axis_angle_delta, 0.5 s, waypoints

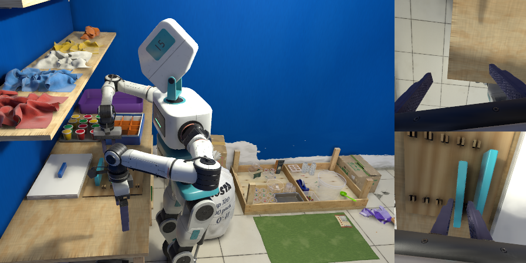R 364 -150 97, 0 -1 -100, 97 -25 0, 31. L 380 350 162, 0 0 -100, 0 -100 0, 128. Base. Camera 462 1201 956, -35 -81 -47, -93 37 5

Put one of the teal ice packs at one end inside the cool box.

right position: 0.0 0.8 -1.0; rotation: 0.27 0.05 0.96 2.6
left position: 0.0 0.0 0.0
base: 0.0 0.0 0.0
